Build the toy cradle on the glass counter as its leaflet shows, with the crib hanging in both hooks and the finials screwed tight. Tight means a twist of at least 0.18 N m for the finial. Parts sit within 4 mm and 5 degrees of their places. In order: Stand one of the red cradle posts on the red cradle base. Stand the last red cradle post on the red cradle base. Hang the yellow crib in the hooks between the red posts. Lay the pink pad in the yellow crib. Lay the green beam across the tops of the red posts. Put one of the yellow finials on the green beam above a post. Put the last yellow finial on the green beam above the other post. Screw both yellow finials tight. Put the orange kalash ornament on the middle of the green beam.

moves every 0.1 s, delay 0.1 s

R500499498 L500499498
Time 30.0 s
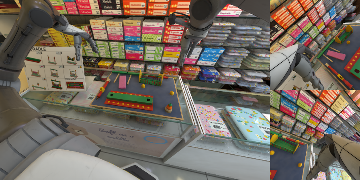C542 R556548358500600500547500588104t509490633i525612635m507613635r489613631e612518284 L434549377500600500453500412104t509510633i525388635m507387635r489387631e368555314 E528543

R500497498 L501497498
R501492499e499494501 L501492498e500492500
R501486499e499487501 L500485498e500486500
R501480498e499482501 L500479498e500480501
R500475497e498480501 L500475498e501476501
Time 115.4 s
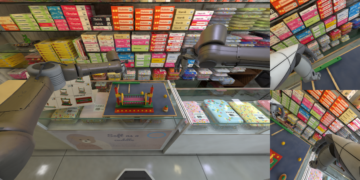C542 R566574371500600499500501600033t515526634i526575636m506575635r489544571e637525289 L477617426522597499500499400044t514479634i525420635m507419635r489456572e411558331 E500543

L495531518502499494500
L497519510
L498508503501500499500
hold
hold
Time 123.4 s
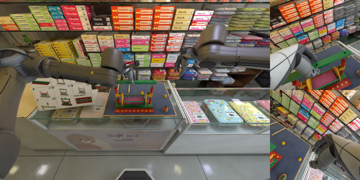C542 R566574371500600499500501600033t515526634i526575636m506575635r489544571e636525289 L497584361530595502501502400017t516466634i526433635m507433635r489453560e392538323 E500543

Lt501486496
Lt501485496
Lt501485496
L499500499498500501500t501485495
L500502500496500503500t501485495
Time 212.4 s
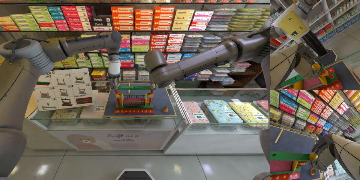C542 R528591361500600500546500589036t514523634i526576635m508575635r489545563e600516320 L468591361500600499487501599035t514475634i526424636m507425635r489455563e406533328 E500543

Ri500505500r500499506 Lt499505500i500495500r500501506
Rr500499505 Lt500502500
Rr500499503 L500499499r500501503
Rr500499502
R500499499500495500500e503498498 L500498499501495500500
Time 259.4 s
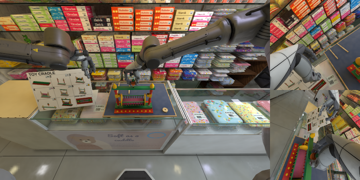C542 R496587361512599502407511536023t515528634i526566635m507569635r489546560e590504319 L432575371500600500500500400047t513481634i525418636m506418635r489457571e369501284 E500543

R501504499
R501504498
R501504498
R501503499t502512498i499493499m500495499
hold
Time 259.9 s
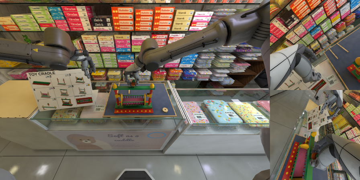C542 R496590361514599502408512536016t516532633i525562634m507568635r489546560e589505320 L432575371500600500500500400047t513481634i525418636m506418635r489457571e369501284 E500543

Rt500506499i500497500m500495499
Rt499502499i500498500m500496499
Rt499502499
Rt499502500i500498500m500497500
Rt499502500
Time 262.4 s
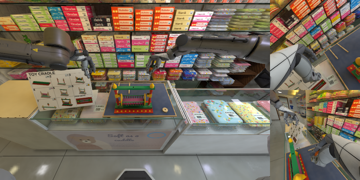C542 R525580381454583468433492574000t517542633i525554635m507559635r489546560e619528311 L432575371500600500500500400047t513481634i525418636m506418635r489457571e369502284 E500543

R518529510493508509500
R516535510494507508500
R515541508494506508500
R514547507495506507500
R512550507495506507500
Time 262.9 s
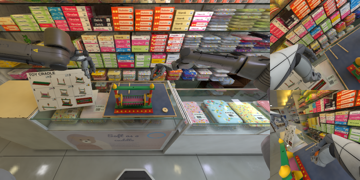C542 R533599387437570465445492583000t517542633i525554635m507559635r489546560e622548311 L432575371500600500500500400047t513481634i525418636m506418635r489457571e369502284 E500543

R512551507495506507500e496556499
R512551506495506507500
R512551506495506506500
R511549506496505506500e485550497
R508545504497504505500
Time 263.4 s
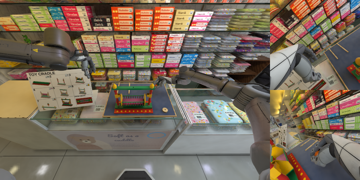C542 R539627392426557466454494589000t517542633i525554635m507559635r489546560e618576309 L432575371500600500500500400047t513481634i525418636m506418635r489457571e369502284 E500543

R506539502498503503500
R503530501499502501500
R500523499
R499514498
R499507499
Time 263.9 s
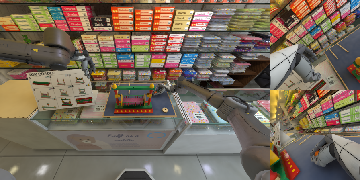C542 R541645393422553467458495591000t517542633i525554635m507559635r489546560e612588309 L432575371500600500500500400047t513481634i525418636m506418635r489457571e369501284 E500543

hold
R501502499
hold
hold
hold
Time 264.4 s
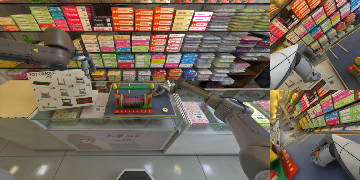C542 R541646393422553467458495591000t517542633i525553635m507559635r489546560e612589310 L432575371500600500500500400047t513481634i525418636m506418635r489457571e369502284 E500543

Rt501507498i499497499m499496498
Rt500502499i500499499m500498499
Rt500499500i500501500m500501500
hold
Ri500502500
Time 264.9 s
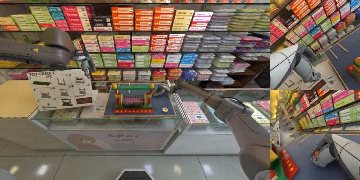C542 R541646393422553467458495591000t517540633i526554635m508559634r489546560e612589310 L432575371500600500500500400047t513481634i525418636m506418635r489457571e369502284 E500543

Rt500499500m500502501
Rt500497500i500503500m500505501
Rt499493500i501510500m500510501r500499503
Rt498488500i500516500m500515501r500498506
Rt498488500i500516500m500520501r500497507
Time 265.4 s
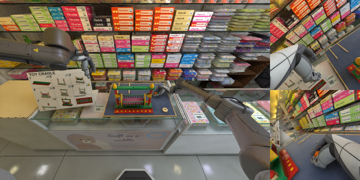C542 R541646393422553467458495591011t516535634i526562635m508563633r489545562e612589310 L432575371500600500500500400047t513481634i525418636m506418635r489457571e369502284 E500543

Rt498490501i500512501m499521502r500499506
Rm498517502r500500505
Rt500499500m497511501
Rm497506501
Rm498503502
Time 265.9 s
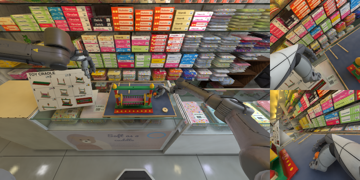C542 R541646393422553467458494591041t514523634i526577636m507584634r489544571e612589310 L432575371500600500500500400047t513481634i525418636m506418635r489457571e369502284 E500543

Rm499501502
Rm499500502
Rm499499502
Rm499498502
Rm499497501
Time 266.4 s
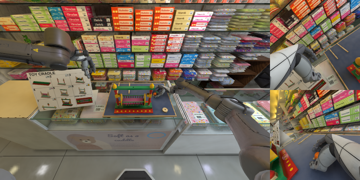C542 R542646394422553467458494591039t514524634i526577636m507583636r489544571e612589309 L432575371500600500500500400047t513481634i525418636m506418635r489457571e369502284 E500543

Rm499497501
Rm499496500
Rt500497501i499503500m499498500
R501501498t499494500i499507500m499502499
R504499499i500506500m499503499
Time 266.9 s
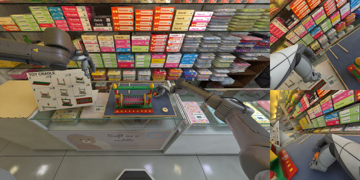C542 R542646394422553468458494591041t514522634i526579636m507581636r489544571e612589309 L432575371500600500500500400047t513481634i525418636m506418635r489457571e369502284 E500543

R506497501500498497500m499503499
R506496502501496493500
R504496502502494491500
R503496502504493489500t500501500i500498500m501499500
R501497501504492488500t500503500
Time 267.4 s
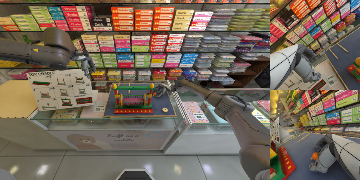C542 R544645394430562464452497587049t513518634i526583636m506585635r489544571e610584312 L432575371500600500500500400047t513481634i525418636m506418635r489457571e369501284 E500543

R501499500504493488500t500508499i500496499m501497499r500500499e491486514
R500500500503494491500t501512499i499494499m500495499r500500497
R501501500502496494500t500498500i500501500m499498500r500500501
R501501499501498496500t499494501m499499501
Rr500500502
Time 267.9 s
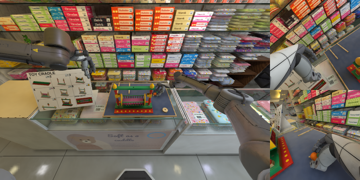C542 R545646395445574461442500582040t514524634i525580635m508581634r489544570e609578316 L432575371500600500500500400047t513481634i525418636m506418635r489457571e369502284 E500543

Rm499500501
Rt500502500i500498500m499499501
Rt501506500i500495500m499495500
Ri500495500m499495500
Rt501505500i500495500m499495500
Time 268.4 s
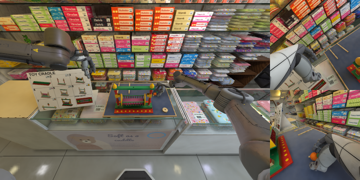C542 R546645396446575461442501581039t514524634i526578635m508581635r489544571e609578316 L432575371500600500500500400047t513481634i525418636m506418635r489457571e369502284 E500543

Rt501504500i500495500m499495500
Rt501504500i500495500m499494500
Rt501504500i500495500
Rt501504500i500495500m499494500
Rt500499500i500499500m499494500
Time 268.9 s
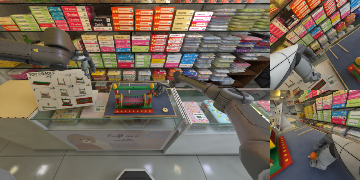C542 R546645396446575461442500581028t515530634i526571636m508578636r489544571e609578316 L432575371500600500500500400047t513481634i525418636m506418635r489457571e369502284 E500543

Rm499494500
Rm499493500
Rm499493499
Rm499493499
Rm499493499
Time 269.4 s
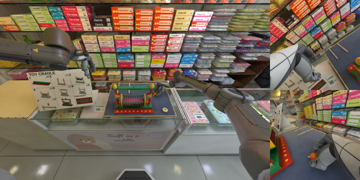C542 R546645396446575461442501581027t515528634i526571636m508572636r489544571e609578316 L432575371500600500500500400047t513481634i525418636m506418635r489457571e369502284 E500543

hold
Rt500504499i500498499m499498499
Rt501509498i499496499m499497498r500500498
Rt501512497i499495499m499495498r500500497
Rt501511497i499495499m499493498r500500497
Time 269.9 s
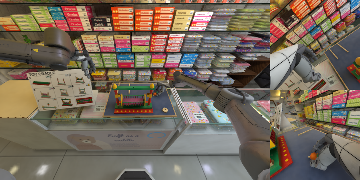C542 R546645396446575461442501581024t515530634i526569635m507571635r489544570e609578316 L432575371500600500500500400047t513481634i525418636m506418635r489457571e369502284 E500543

Rt500510498i499494499m499494499r500500497
Rt500509498m499494498r500500497
Rt500509498r500500497
R501497497t500510497r500500497
R500489497t500510498r500501497
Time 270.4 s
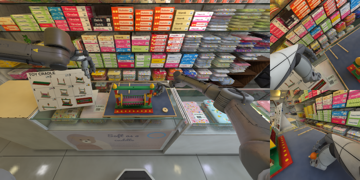C542 R546645395446575461442501581023t515531634i525569635m507571635r489544565e609578316 L432575371500600500500500400047t513481634i525418636m506418635r489457571e369502284 E500543

R499476498t500509498i500496499r500501497
R498465498500500499500t499506499i500497499m500496499
R496458496501500497500t499508498r500501498e511471500
R491453493502501496500t500509498i499496499m500495499e513463499
R488450491503501494500t500511497r500501499e513460497
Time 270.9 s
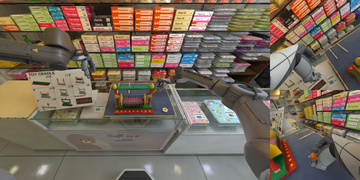C542 R544629394449577462443502582023t515530634i526568635m506570635r489545561e616564314 L432575371500600500500500400047t513481634i525418636m506418635r489457571e369501284 E500543

R487450490504501493500t499511497e510458497
R486449490503502493500t499510497i499496498e506458498 Le502501504
R486449490503502493500t499510498i499495498m500494498e502457498
R486450489503501493500t499510498
R486451490504501492500t499510498
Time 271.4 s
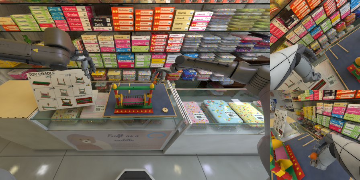C542 R537602390458585469446504584022t515531634i525568635m506570635r489546561e621540312 L432575371500600500500500400047t513481634i525418636m506418635r489457571e369502284 E500543

R485455489504502492500t499510497
R484461488504502492500t499510497
R482466487505502490500t499510497
R480471485505502489500t498510497
R477478483506502488500t498510498e483471504
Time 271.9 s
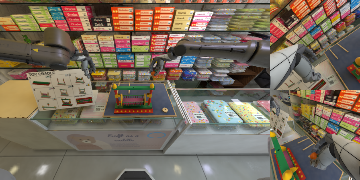C542 R529581384473594478450506587022t515531634i525568635m506570635r489546561e618522310 L432575371500600500500500400047t513481634i525418636m506418635r489457571e369502284 E500543

R475485482506503486500t498510498e478473507
R473491481507504485500t498510498
R472497480507503485500t498510497
R473500481507503485500t498510497
R473502481507503485500t498510497
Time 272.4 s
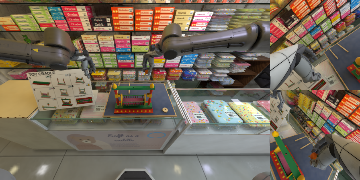C542 R516576375498600491458507590022t515530634i525568635m506570635r489546561e605510315 L432575371500600500500500400047t513481634i525418636m506418635r489457571e369502284 E500543

R472504480507504485500t498510497
R471506478508504484500t497510497
R472507479507503484500t497510497e447486514
R474508481506503485500t497510498
R479512484506503488500t497510498
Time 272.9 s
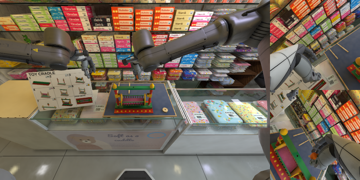C542 R501579366526596504466506594022t515530634i525568635m506570635r489546561e579503322 L432575371500600500500500400047t513481634i525418636m506418635r489457571e369502284 E500543

R483516487505502490500t497510497
R490516492503501494500t497510497i500496499
R498514496t497509497i500497499m501495498r500501499
R501509498500500499500t496508498m501496498
R502503498t497507499i499498500m500497499
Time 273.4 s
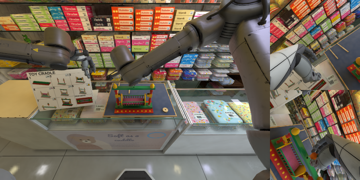C542 R496587361539592509470504595022t515530634i526568635m507570635r489547560e568505326 L432575371500600500500500400047t513481634i525418636m506418635r489457571e370501284 E500543

Rt497507499r500500501
Rt497507498
Rt497507498
Rt497507498
Rt497507499
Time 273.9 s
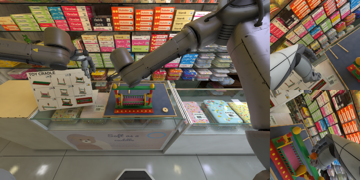C542 R496587361539592508470504595023t515530634i526568635m507571635r489547561e567505326 L432575371500600500500500400047t513481634i525418636m506418635r489457571e369502284 E500543

Rt497507499
Rt497507498
Rt497507498
Rt497507498
R501500499501500498500t497507498
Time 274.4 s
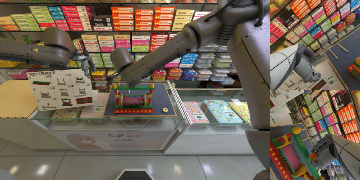C542 R496587361539592508470504595023t515530634i526568635m507571635r489547561e567505326 L432575371500600500500500400047t513481634i525418636m506418635r489457571e369502284 E500543

R501501498502500496500t497506498
R501501497503500496500t497506498
R501501497503500496500t497507499
Rt497507499
R501499499500500499500t497507499
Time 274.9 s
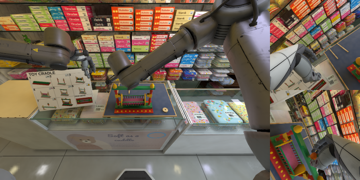C542 R496588361545589512470503595023t515530634i526568635m507570635r489547561e563504326 L432575371500600500500500400047t513481634i525418636m506418635r489457571e369502284 E500543

Rt497507498
Rt497507498
Rt497507498
Rt497507498
Rt497507498
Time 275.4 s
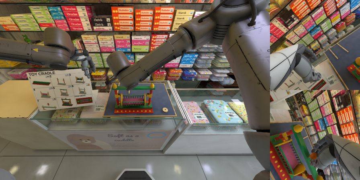C542 R496588361545588511470503595023t515530634i526568635m507571635r489547561e563504326 L432575371500600500500500400047t513481634i525418636m506418635r489457571e369502284 E500543

R501499498t497507498
Rt497506498
Rt497506499
Rt497507499
Rt497507499
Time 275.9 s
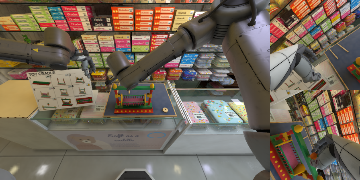C542 R496588361545588511470503595023t515530634i525568635m507570635r489547561e563504326 L432575371500600500500500400047t513481634i525418636m506418635r489457571e369502284 E500543

Rt497507498
R501499498t497507498
R501500498t497507498
R501501498t497507498
R501501499t497507498
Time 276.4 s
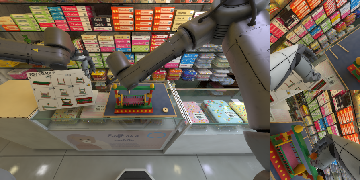C542 R496588361545588511470503595023t515530634i525568635m507571635r489547561e563504326 L432575371500600500500500400047t513481634i525418636m506418635r489457571e369502284 E500543

R501501499t497507498
Rt497507498
Rt496507498i500497499m500496499
Rt496508498i499496499
Rt497510497m500495498
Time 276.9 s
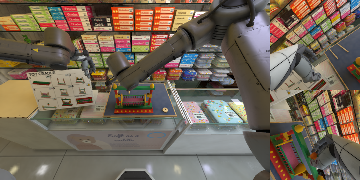C542 R496588361545588511470503595023t515530634i526568635m507570635r489547561e563505326 L432575371500600500500500400047t513481634i525418636m506418635r489457571e369502284 E500543

Rt497510497
Rt496510497i500496498r500500499
R501498499t496510498
R502497499t496510498
R502497500500500499500t496508498i499497499m500496499
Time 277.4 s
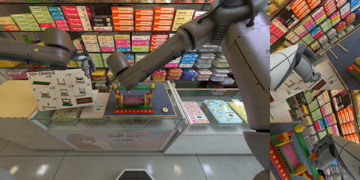C542 R496588361545588511470503595022t515530634i526568634m507570635r489547560e563504326 L432575371500600500500500400047t513481634i525418636m506418635r489457571e369502284 E500543

Rt497507498i499498500m500497499
Rt497507498r500500501
Rt497507498
Rt497507498
Rt497507498
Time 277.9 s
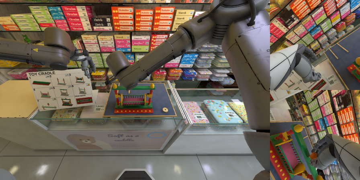C542 R496588361546588511470504595023t515530634i526568635m507570635r489547561e563504326 L432575371500600500500500400047t513481634i525418636m506418635r489457571e369502284 E500543

Rt497507498
Rt497507499
Rt497507499
Rt497507498
Rt497507498
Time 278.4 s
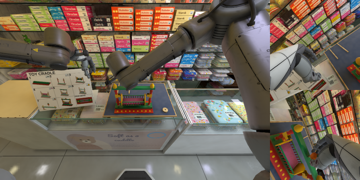C542 R496588361546588511470504595023t515530634i525568635m507570635r489547561e563504326 L432575371500600500500500400047t513481634i525418636m506418635r489457571e369502284 E500543

R501500499t497507498
R501501499t497507498
R502502499t497507498e497500500
Rt497507498e497500500
R501500498t497507498
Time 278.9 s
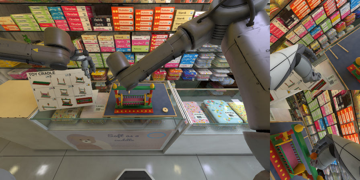C542 R496588361546588511470504595023t515530634i525568635m507570635r489547561e562504326 L432575371500600500500500400047t513481634i525418636m506418635r489457571e369502284 E500543

Rt497507498
Rt497507499
Rt497507499
Rt497507498
Rt497507498
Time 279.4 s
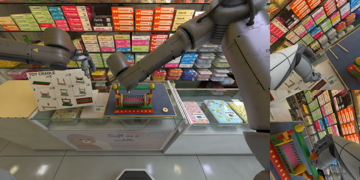C542 R496589361546588511470504595023t515530634i525568635m507570635r489547561e562504326 L432575371500600500500500400047t513481634i525418636m506418635r489457571e369502284 E500543

Rt497507498
R501501499t497507498
R501503499t497507498
R501504499t497507498
R501503499t497507498
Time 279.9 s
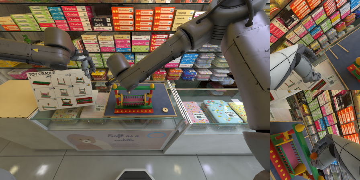C542 R496590361546588511470504595023t515530634i525568635m507570635r489547561e562505326 L432575371500600500500500400047t513481634i525418636m506418635r489457571e369502284 E500543

R501503499t497507498
R502503498t497507499
Rt497507499
R501500499t497507498
Rt497507498
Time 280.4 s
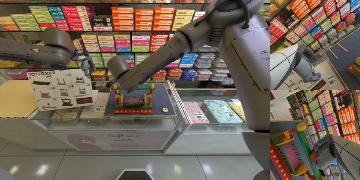C542 R496591361546588511470504595023t515530634i525568635m507570635r489547561e562506327 L432575371500600500500500400047t513481634i525418636m506418635r489457571e369502284 E500543

Rt497507498
Rt497505499m500497499
Rt499502500i500499500m500499500
Rt500499500i500501500m500501500
hold
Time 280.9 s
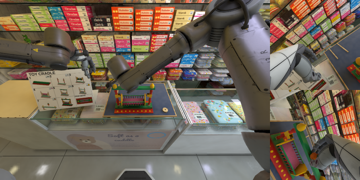C542 R496591361546588511470504595024t515529634i526568635m507571635r489547561e562506327 L432575371500600500500500400047t513481634i525418636m506418635r489457571e369502284 E500543

Ri500501500m500501500
Rt500499500i500502500m500501500
Rt500497500i500503500m500503500
Rt499494500i500509500m500506500r500499502
Rt499491500i500511500m500509500r500498506
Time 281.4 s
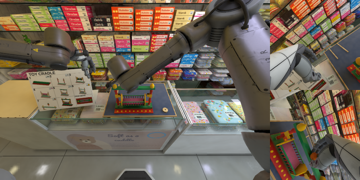C542 R496592361546588511470504595030t515527634i526572635m507574635r489547561e562506327 L432575371500600500500500400047t513481634i525418636m506418635r489457571e369502284 E500543

Rt499491500i500511500m500509500r500497507
Rm500506500r500498507
hold
hold
Rr500500501
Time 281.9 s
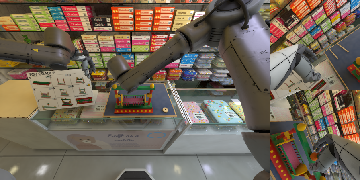C542 R496592361546588511470504595051t513517634i526584635m507584635r489543570e562506327 L432575371500600500500500400047t513481634i525418636m506418635r489457571e369502284 E500543

Rr500500501
R501493498
R501486498
R502478499
R502472499
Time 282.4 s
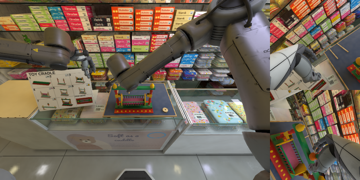C542 R496588361546588511470504595052t513517634i526584635m507584635r489543571e563503325 L432575371500600500500500400047t513481634i525418636m506418635r489457571e369502284 E500543

R501469499
R502468500499501501500t500502500i500499500m500498500e503483490
R503466502495502502500t501505500i500495500m500495500
R504463504491503502500t501508500i500492500m500492500
R506462507488505503500t502510500i500490500m500490500
